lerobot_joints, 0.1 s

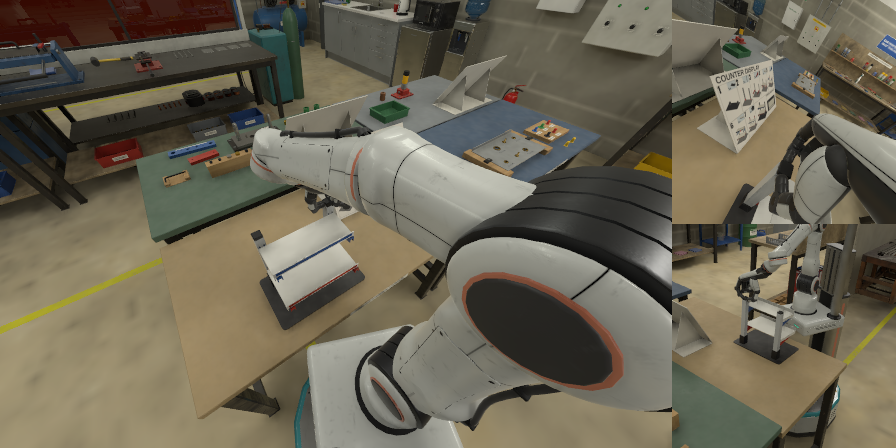R joints -26 -7 120 -66 82 89, 510 65 261, 13 3 -99, 38 -92 2, 8, tips 25 46 154, 25 86 154, 9 64 89, -15 61 79, -31 60 72. Torso joints 493. Base. Head -11 49. Camera 16 142 756, 64 -13 -76, -20 -98 0
{"j1.pos": -26.5, "j2.pos": -7.1, "j3.pos": 120.1, "j4.pos": -65.5, "j5.pos": 81.9, "j6.pos": 89.4, "grip.pos": 6, "thumb_x.pos": 24.8, "thumb_y.pos": 45.9, "thumb_z.pos": 154.4, "index_x.pos": 25.5, "index_y.pos": 86.2, "index_z.pos": 153.6, "middle_x.pos": 9.1, "middle_y.pos": 63.7, "middle_z.pos": 88.8, "ring_x.pos": -14.7, "ring_y.pos": 60.7, "ring_z.pos": 79.0, "little_x.pos": -31.4, "little_y.pos": 59.6, "little_z.pos": 71.8, "t1.pos": 492.9, "forward.pos": 0.0, "left.pos": 0.0, "turn_left.pos": 0.0, "pan.pos": -11.4, "tilt.pos": 49.3}

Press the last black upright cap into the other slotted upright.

{"j1.pos": -26.3, "j2.pos": -6.7, "j3.pos": 120.5, "j4.pos": -65.2, "j5.pos": 81.2, "j6.pos": 89.9, "grip.pos": 0, "thumb_x.pos": 25.7, "thumb_y.pos": 55.8, "thumb_z.pos": 150.6, "index_x.pos": 26.5, "index_y.pos": 77.7, "index_z.pos": 151.2, "middle_x.pos": 9.1, "middle_y.pos": 63.7, "middle_z.pos": 88.7, "ring_x.pos": -14.2, "ring_y.pos": 60.5, "ring_z.pos": 79.3, "little_x.pos": -30.7, "little_y.pos": 59.5, "little_z.pos": 71.8, "t1.pos": 492.6, "forward.pos": -0.2, "left.pos": 0.1, "turn_left.pos": 0.0, "pan.pos": -11.4, "tilt.pos": 49.3}
